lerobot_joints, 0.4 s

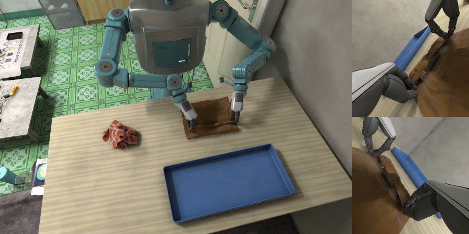R joints 97 17 -99 102 -147 66 -104, 575 25 26, 20 1 -98, 90 39 19, 0, tips 15 37 124, 21 51 126, 3 53 126. L joints 50 53 -42 120 35 -66 35, 564 235 25, 20 1 -98, -94 29 -19, 0, tips 14 -39 124, 21 -51 125, 4 -53 125. Torso joints 191. Base. Camera 1062 -99 877, -54 6 -84, 15 99 -2
{"right_j1.pos": 97.2, "right_j2.pos": 17.1, "right_j3.pos": -99.2, "right_j4.pos": 101.6, "right_j5.pos": -146.6, "right_j6.pos": 66.3, "right_j7.pos": -104.0, "right_grip.pos": 0, "right_thumb_x.pos": 14.5, "right_thumb_y.pos": 37.0, "right_thumb_z.pos": 124.4, "right_index_x.pos": 21.1, "right_index_y.pos": 51.4, "right_index_z.pos": 126.0, "right_middle_x.pos": 3.4, "right_middle_y.pos": 52.8, "right_middle_z.pos": 125.8, "left_j1.pos": 50.0, "left_j2.pos": 53.4, "left_j3.pos": -42.1, "left_j4.pos": 119.8, "left_j5.pos": 35.0, "left_j6.pos": -66.0, "left_j7.pos": 34.9, "left_grip.pos": 0, "left_thumb_x.pos": 14.4, "left_thumb_y.pos": -38.5, "left_thumb_z.pos": 124.2, "left_index_x.pos": 21.0, "left_index_y.pos": -51.0, "left_index_z.pos": 125.2, "left_middle_x.pos": 3.8, "left_middle_y.pos": -52.7, "left_middle_z.pos": 125.5, "t1.pos": 190.6, "forward.pos": 0.0, "left.pos": 0.0, "turn_left.pos": 0.0}

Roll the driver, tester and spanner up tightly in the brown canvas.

{"right_j1.pos": 97.4, "right_j2.pos": 17.2, "right_j3.pos": -98.9, "right_j4.pos": 102.1, "right_j5.pos": -144.3, "right_j6.pos": 66.7, "right_j7.pos": -104.5, "right_grip.pos": 48, "right_thumb_x.pos": 15.5, "right_thumb_y.pos": 16.0, "right_thumb_z.pos": 124.4, "right_index_x.pos": 21.3, "right_index_y.pos": 77.1, "right_index_z.pos": 125.6, "right_middle_x.pos": 4.4, "right_middle_y.pos": 76.7, "right_middle_z.pos": 125.2, "left_j1.pos": 50.4, "left_j2.pos": 53.6, "left_j3.pos": -42.2, "left_j4.pos": 120.4, "left_j5.pos": 36.8, "left_j6.pos": -67.7, "left_j7.pos": 34.9, "left_grip.pos": 47, "left_thumb_x.pos": 15.4, "left_thumb_y.pos": -16.5, "left_thumb_z.pos": 124.2, "left_index_x.pos": 21.5, "left_index_y.pos": -77.5, "left_index_z.pos": 125.2, "left_middle_x.pos": 4.4, "left_middle_y.pos": -76.7, "left_middle_z.pos": 124.8, "t1.pos": 190.6, "forward.pos": 0.0, "left.pos": 0.0, "turn_left.pos": 0.0}
